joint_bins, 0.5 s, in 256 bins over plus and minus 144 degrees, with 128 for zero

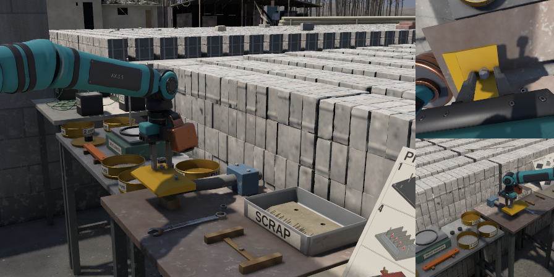R joints -32 11 92 0 77 115, 661 368 109, 0 0 -100, 99 12 0, 35. Camera 252 -833 511, 40 88 -25, 91 -42 -1

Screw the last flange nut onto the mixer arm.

130 128 125 128 130 114 82
